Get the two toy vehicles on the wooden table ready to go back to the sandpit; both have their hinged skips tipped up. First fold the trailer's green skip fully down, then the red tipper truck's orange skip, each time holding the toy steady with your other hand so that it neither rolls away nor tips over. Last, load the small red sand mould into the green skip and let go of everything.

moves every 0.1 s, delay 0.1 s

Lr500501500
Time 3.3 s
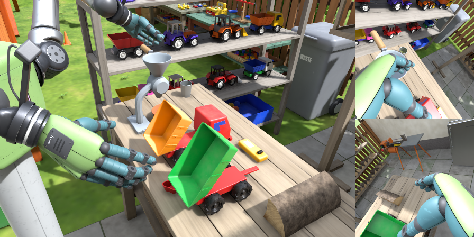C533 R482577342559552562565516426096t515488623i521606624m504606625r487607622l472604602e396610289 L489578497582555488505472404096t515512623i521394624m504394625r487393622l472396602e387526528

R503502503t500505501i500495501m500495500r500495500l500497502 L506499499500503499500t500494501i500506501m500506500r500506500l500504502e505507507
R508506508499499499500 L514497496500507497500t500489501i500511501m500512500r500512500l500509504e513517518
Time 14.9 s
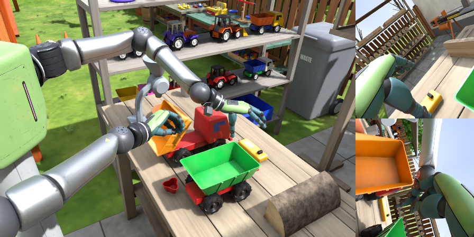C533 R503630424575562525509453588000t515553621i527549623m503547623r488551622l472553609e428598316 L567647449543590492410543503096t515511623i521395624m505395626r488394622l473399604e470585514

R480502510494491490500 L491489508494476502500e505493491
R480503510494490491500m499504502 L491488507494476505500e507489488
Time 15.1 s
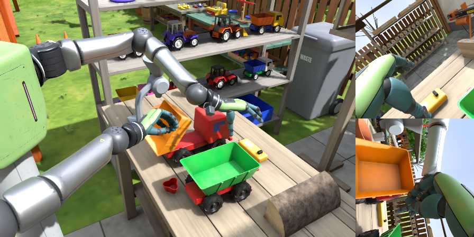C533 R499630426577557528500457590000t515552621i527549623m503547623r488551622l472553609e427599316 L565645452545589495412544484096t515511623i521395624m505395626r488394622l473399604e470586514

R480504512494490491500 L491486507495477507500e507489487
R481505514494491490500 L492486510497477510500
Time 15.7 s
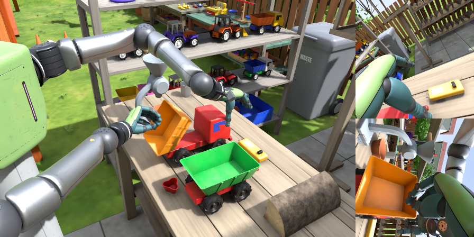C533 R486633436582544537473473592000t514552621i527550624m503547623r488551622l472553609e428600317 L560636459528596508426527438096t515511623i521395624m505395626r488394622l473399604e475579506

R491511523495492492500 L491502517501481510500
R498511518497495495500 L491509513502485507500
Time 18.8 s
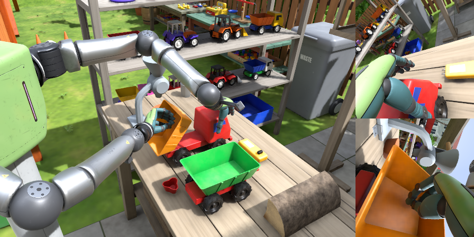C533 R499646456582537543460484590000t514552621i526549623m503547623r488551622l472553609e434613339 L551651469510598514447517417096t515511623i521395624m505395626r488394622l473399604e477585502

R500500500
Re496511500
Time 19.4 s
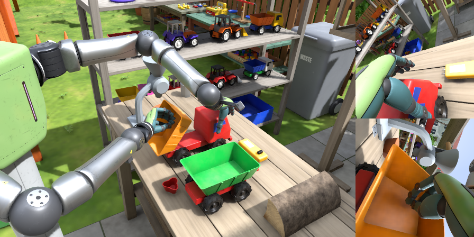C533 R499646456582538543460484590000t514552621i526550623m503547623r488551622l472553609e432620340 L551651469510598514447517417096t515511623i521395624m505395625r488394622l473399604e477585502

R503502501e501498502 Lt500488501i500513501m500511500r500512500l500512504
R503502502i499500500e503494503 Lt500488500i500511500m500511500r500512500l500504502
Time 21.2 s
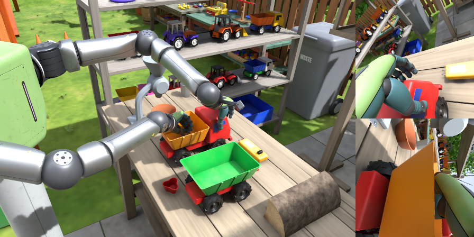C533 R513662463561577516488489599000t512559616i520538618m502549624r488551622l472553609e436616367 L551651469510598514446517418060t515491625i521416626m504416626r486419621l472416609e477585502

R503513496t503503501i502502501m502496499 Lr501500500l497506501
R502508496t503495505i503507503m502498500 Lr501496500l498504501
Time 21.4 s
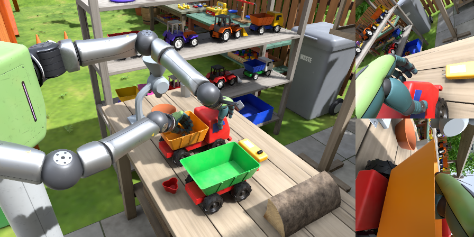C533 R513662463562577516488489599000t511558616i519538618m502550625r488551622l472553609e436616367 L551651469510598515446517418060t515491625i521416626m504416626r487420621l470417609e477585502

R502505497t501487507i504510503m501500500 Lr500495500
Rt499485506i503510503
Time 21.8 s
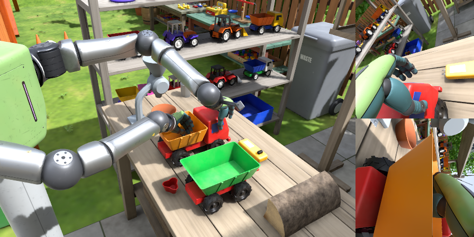C533 R513662463561577516489489599000t513558619i521542617m502550625r488551622l472553609e437616367 L551651469509598515446517417060t515491625i521416626m504416626r487416621l469419610e477585502

Ll501499500
Rt497486505i504507505 Ll501498500
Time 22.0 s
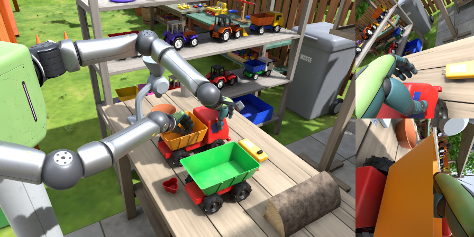C533 R513662463561577516489489599000t513558620i521542617m502550625r488551622l472553609e436616367 L551651469509598515447517417060t515491625i521416626m504416626r487416621l470418610e477585502

Rt496484504i504508505m500501501
Rt496484505i505508505 Ll502497499
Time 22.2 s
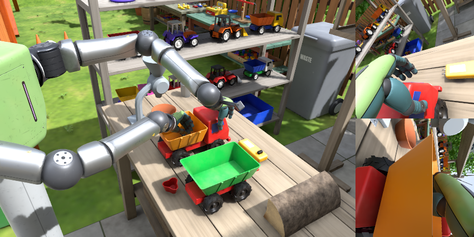C533 R513662463561577516489489599000t514557621i522542618m502550625r488551622l472553609e437616367 L551651469509598515447517417060t515491625i521416626m504416626r487416621l471417610e477585502

R500506498t496487504i505507504m501500500 Ll502497499
Rt495485505i506507504m500503501r499503501l499503501 Lt500505500i500494500m500494500r500494500l502495500
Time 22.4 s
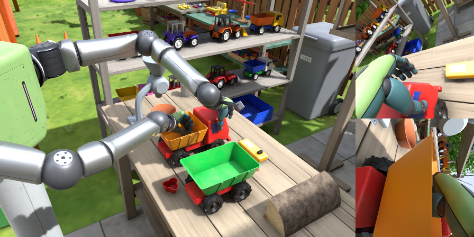C533 R513662463561577516488489599000t514556620i522542618m502549626r488551622l472553609e437616367 L551651469510598514447517417060t515491625i521416626m504416626r487416621l471416610e477585502

Rt495472506i507520507m498517503r499517503l498516503 Lt500511500i500489500m500489500r500489500l501492498
Rt492450505i507541507m498537503r499536501l497530501 Lt500516500i500485500m500485500r500485500l500490497
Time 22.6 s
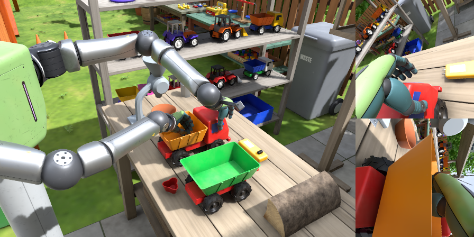C533 R513662463561577516488489599000t514556621i522542618m503550626r487552622l472554609e437616367 L551651469510598514447517417062t515492625i521414626m504414626r487414621l473413609e477585502

Rt491444504i507548506m500544502r500537499l501533497 Ll499490496
Rt500464499i502552504m501524499l502522496 Ll499493497
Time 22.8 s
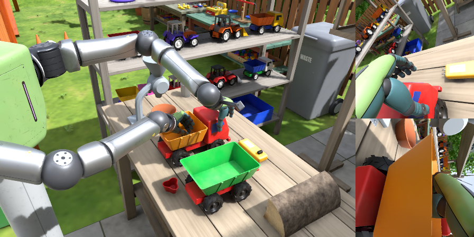C533 R514662462562577516489489599007t509535626i524548619m501567629r486570625l470570612e437616367 L551651469510598514447517417083t515502625i521404626m504405626r487404621l473406607e477585502

Rt504485498i498544499m502512497r501511498l502511497
Rt507487498i496532496l502505498
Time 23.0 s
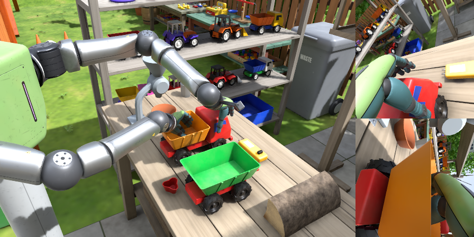C533 R513661463561577516488488599060t506509627i525579624m502591628r487591623l471589609e437616366 L551651469510598514447517417093t515507624i521399626m504400626r487399621l473402605e477585502

Rt510482497i495526494l501504498
Rt513478497i496523494m501501499
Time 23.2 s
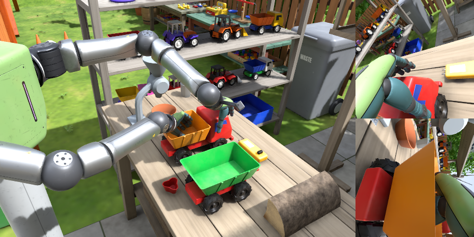C533 R514662462562577516489489599064t505514626i521592625m503594627r487595622l472593608e436616366 L551651469510598514447517417093t515508624i521399626m504400626r487399621l472400605e477585502

Rt515475496i498520494
R498500500t516474495i500518495l500501500
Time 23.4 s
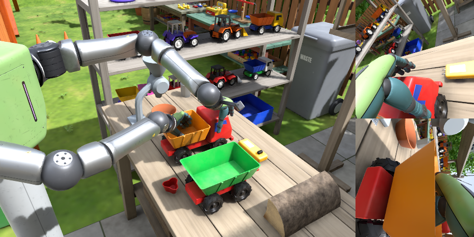C533 R514662462562577516488489599068t507513625i517596624m503595626r487595622l472595606e437616367 L551651469510598514447517417093t515508624i521399626m504400626r487399621l472400604e477585502

R495490499t516472495i502517496
R493477497t514474495i503516496m501500500 L503495499
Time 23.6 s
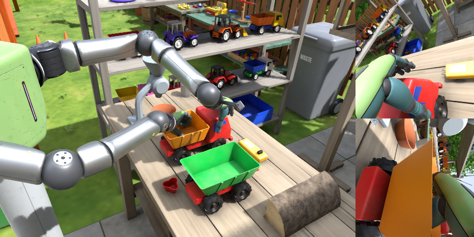C533 R513661463562577516488489599072t512508624i515596624m503595626r487595622l472596606e437615366 L551651469510598514447517417093t515508624i521399626m504400626r487399621l472400604e477585502

R490462496t506478495i503514496e507477482 L506485498
R485453493t500487497i503510497e507471477 L509472498
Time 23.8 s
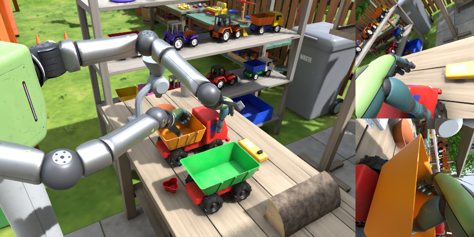C533 R512657462561578515489489599086t526497623i516601624m504596626r487595622l472596606e438613364 L551650469509598514447517417093t515508624i521399626m504400626r487399621l472400604e477584502

R480453486500501501500t492508503i503494502 L509459499
R477460478500503503500t490523506i502482506m500497500 L508452502
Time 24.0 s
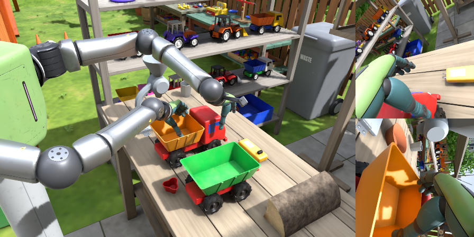C533 R509646461562577515489489599096t527484620i519611621m504595626r487595622l472596606e439606359 L553645468510599514447517417093t515508624i521399626m504400626r487399621l472400604e477582501

R474468470500504503500t491511503i501488503m500500499 L506449507
R472477463500505503500t495507501i500494502m500499500 L505451512
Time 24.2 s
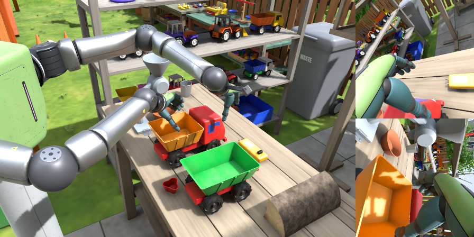C533 R504637456561578514491489599087t520496624i520601624m504595626r487595622l472596606e440601352 L555635469510598514447517417093t515508624i521399626m504400626r487399621l472400604e477578501

R472484459500506504500t498497500i500499500m500501500 L505456515
R475493456500507504500t499498500e487495456 L505463516
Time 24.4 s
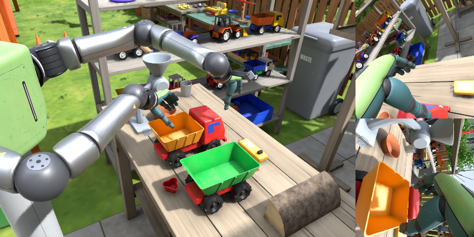C533 R498632448560579512495489599079t516501625i521596626m504594625r487595622l472596606e438599342 L556624471510598514447517417093t515508624i521399626m504400626r487399621l472400604e476574502

R479504454500507504500 L504472515
R486516456500507504500 L502483510
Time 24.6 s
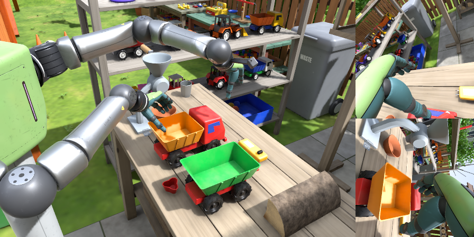C533 R492630439558581509501489599080t515499625i521595626m504594625r487595622l472596606e435598332 L557615475510598514447517417093t515508624i521399626m504400626r487399621l472400604e474572504

R495529459500507504500 L501492505
R504538467500506504500
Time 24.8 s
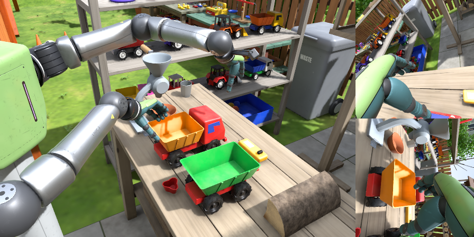C533 R489633429557582506506488599081t515499625i521595626m504595625r487595622l472596606e431600324 L558611477510598514447517417093t515508624i521399626m504400626r487399621l472400604e474570505

R510544474499506504500
R513546480499506503500
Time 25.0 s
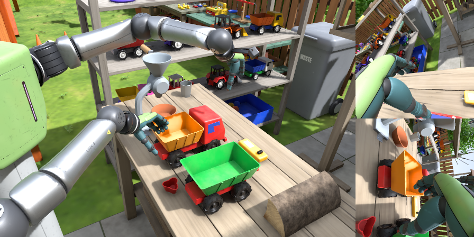C533 R489641421554584504511488599081t515499625i521595626m504595625r487595622l472596606e428604319 L558611477510598515447517417093t515508624i521399626m504400626r487399621l472400604e474570505

R513544486500505502500
R511539491500503502500
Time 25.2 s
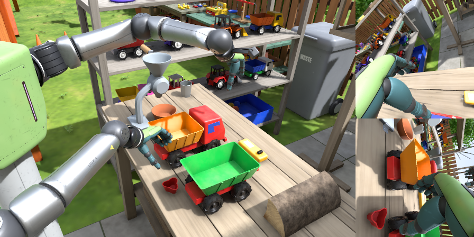C533 R492651417552585501516489598081t515499625i521595626m504595625r487595622l472596606e426610318 L558611477510598515447518417093t515508624i521399626m504400626r487399621l472400604e474570505

R508530496500502501500e498512505
R505521499
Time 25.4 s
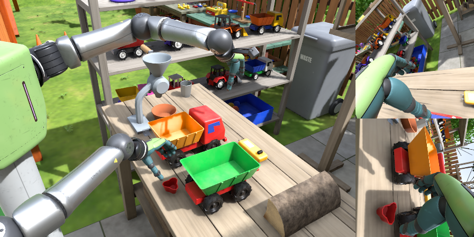C533 R494660414551586500519489598081t515499625i521595626m504595625r487595622l472596606e425614318 L558611477510598515447518417093t515508624i521399626m504400626r487399621l472400604e474570505

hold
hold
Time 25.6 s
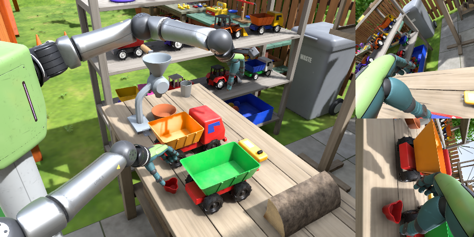C533 R495664414551586499520489597081t515499625i521595626m504595625r487595622l472596606e424616319 L558611477510598515447518417093t515508624i521399626m504400626r487399621l472400604e474570505

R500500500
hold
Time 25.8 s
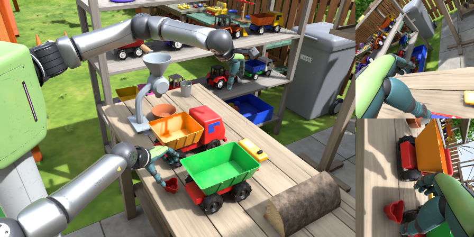C533 R495665414551586499520489597081t515499625i521595626m504595625r487595622l472596606e424616319 L558611477510598515447518417093t515508624i521399626m504400626r487399621l472400604e474570505

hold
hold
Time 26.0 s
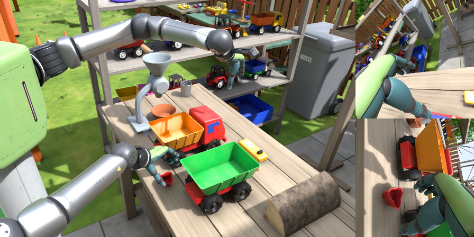C533 R495665414551586499520489597081t515499625i521595626m504595625r487595622l472596606e424616319 L558611477510598515447518417093t515508624i521399626m504400626r487399621l472400604e474570505

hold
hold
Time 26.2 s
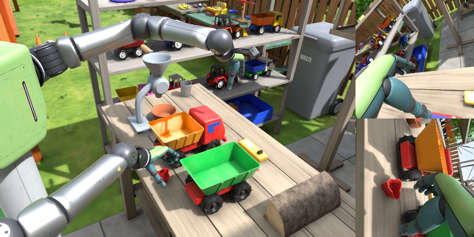C533 R495665414551586499520489597081t515499625i521595626m504595625r487595622l472596606e424616319 L558611477510598515447518417093t515508624i521399626m504400626r487399621l472400604e474570505

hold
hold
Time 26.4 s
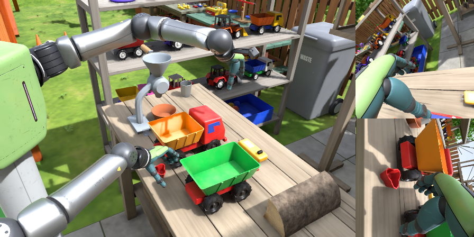C533 R495665414551586499520489597081t515499625i521595626m504595625r487595622l472596606e424616319 L558611477510598515447518417093t515508624i521399626m504400626r487399621l472400604e474570505

R489497495499503504500t500503500i500497500m500495500r500496500l500497501
R479496490498507509500
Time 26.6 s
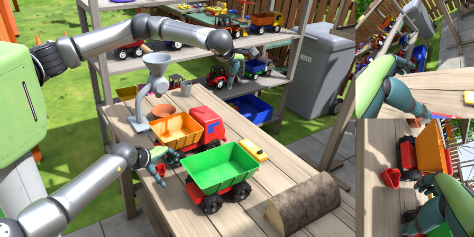C533 R495665414551586499520489597081t515499625i521595626m504595625r487595622l472596606e424616319 L558611477510598515447518417093t515508624i521399626m504400626r487399621l472400604e474570505

R479496492501513510500i500497500r500496500
R485498497504519509500t500502500i501497500l500498501
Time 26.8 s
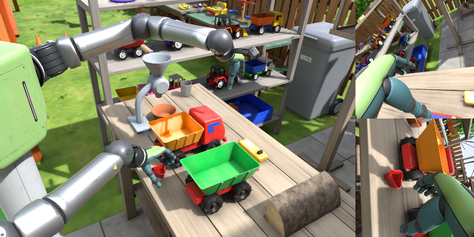C533 R491664412545589496525492597075t515501625i520593626m504591625r487592622l472594607e423616317 L558611477510598515447518417093t515508624i521399626m504400626r487399621l472400604e474570505

R488499500505523509500t500502500
R490499501505524508500t500508500i500497500m500497500
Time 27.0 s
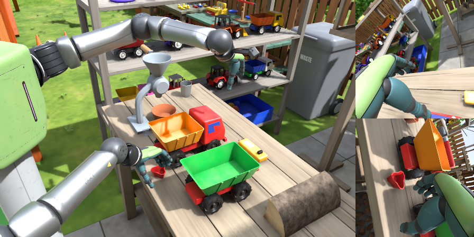C533 R487664411539592493538491592073t515502625i521591626m504590625r487591622l472593608e422619317 L558611477510598515447518417093t515508624i521399626m504400626r487399621l472400604e474570505

R491499503504524506500t500499500i500500499m500499500e499515511
R492499505504524505500t500504500i500498500m500498500
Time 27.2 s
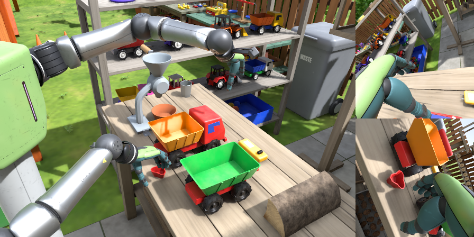C533 R484664411531594490555491583069t515505625i521590626m504589625r487590622l472592608e421623319 L558611477510598515447518417093t515508624i521399626m504400626r487399621l472400604e474570505

R493498507505524504500t500498500i500501500m500501500
R495498508506525503500t500499499
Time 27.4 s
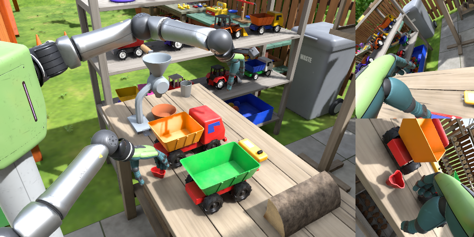C533 R482664412526596488569491572068t515505625i521589625m504588625r487590622l472592608e421626322 L558611477510598515447518417093t515508624i521399626m504400626r487399621l472400604e474570505

R498497509506525501500
R500497510507524500500
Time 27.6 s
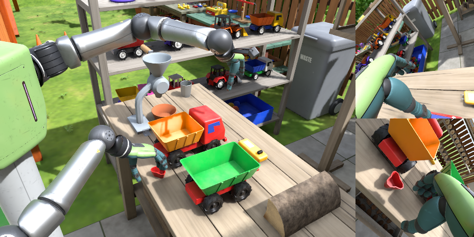C533 R481663413521597488582489557068t515505625i521589626m504589625r487590622l472592608e421630326 L558611477510598515447518417093t515508624i521399626m504400626r487399621l472400604e474570505

R501497510507524499500e502513524
R502497510507523499500e503511525
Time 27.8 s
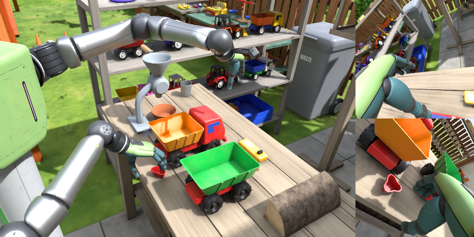C533 R481663415519598489591487540070t515504624i521590626m504589625r487590622l472592608e421634331 L558611477510598515447518417093t515508624i521399626m504400626r487399621l472400604e474570505

R503498510508523498500e501512526
R503498509508524498500e504505524
